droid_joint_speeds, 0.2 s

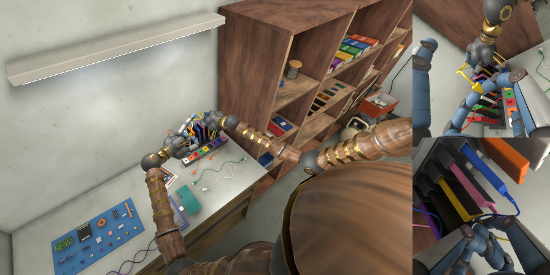R joints 17 19 -35 80 -12 -42 26, 895 -154 177, 84 0 -54, 54 0 84, 0, tips 0 33 117, 10 8 176, 1 -8 152, -9 8 175. L joints 54 27 -68 90 87 -59 24, 742 47 290, 35 -88 -31, -93 -37 0, 10, tips 0 15 162, 117 0 177, 0 -15 162, -119 0 176. Torso joints 642. Base. Camera 138 368 1020, 55 -38 -74, -59 -81 -3

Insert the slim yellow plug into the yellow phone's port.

[0.00, 0.00, 0.00, 0.00, 0.00, 0.00, 0.00, 1.00, 0.000, 0.000, 0.000, -0.005, -0.001, 0.001, 0.000, 0.000, 0.000, 0.005, -0.001, -0.003, 0.00, 0.00, 0.00, 0.00, 0.00, 0.00, 0.00, 1.00, 0.000, 0.000, 0.000, 0.000, 0.000, 0.000, 0.000, 0.000, 0.000, 0.000, 0.000, 0.000, 0.000, 0.000, 0.000, 0.00]
